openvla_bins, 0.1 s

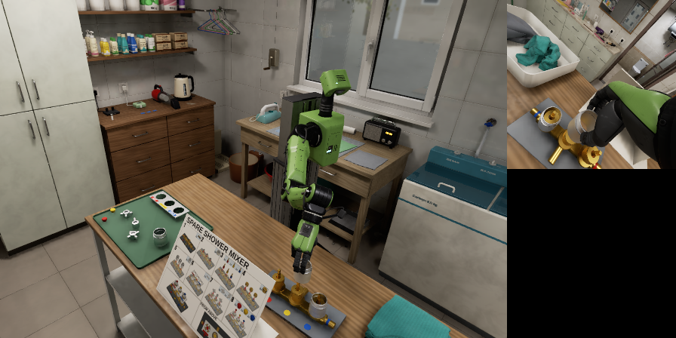R 161 302 1051, -4 88 47, -51 39 -77, 43, tips 15 17 124, 24 75 125, 7 75 125, -10 42 56. Base. Camera 1775, 3 -88 -47

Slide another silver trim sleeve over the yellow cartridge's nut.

126 129 129 128 130 129 74 128 128 128 128 128 128 128 128 128 128 128 128 128 128 128
